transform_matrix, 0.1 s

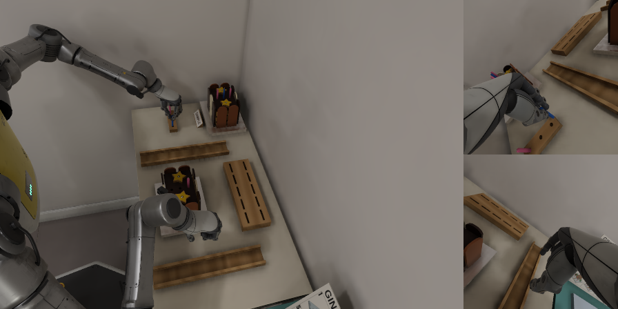R 508 -197 189, 0 0 -100, 98 -21 0, 38, tips 12 13 134, 16 88 135, 7 47 80, -11 43 71. L 620 421 104, 0 0 -100, -88 48 0, 0, tips 17 -42 135, 26 -56 136, 7 -56 136, -11 -45 65. Base. Camera 314 -623 1105, 34 56 -75, 90 -44 8
right matrix: 0.206 0.978 0.003 0.508 0.978 -0.206 0.000 -0.197 0.001 0.003 -1.000 0.189; gripper: 0.038; thumb: 0.012 0.013 0.134; index: 0.016 0.088 0.135; middle: 0.007 0.047 0.080; ring: -0.011 0.043 0.071
left matrix: -0.484 -0.875 0.004 0.620 -0.875 0.484 0.001 0.421 -0.003 -0.003 -1.000 0.104; gripper: 0.000; thumb: 0.017 -0.042 0.135; index: 0.026 -0.056 0.136; middle: 0.007 -0.056 0.136; ring: -0.011 -0.045 0.065
base: 0.000 0.000 0.000

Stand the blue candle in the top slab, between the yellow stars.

right matrix: 0.206 0.978 0.003 0.509 0.978 -0.206 0.001 -0.198 0.001 0.003 -1.000 0.189; thumb: 0.013 0.013 0.134; index: 0.016 0.089 0.135; middle: 0.006 0.047 0.080; ring: -0.011 0.044 0.071
left matrix: -0.580 -0.815 -0.001 0.609 -0.815 0.580 -0.002 0.380 0.003 0.000 -1.000 0.122; thumb: 0.018 -0.048 0.133; index: 0.025 -0.053 0.135; middle: 0.007 -0.053 0.135
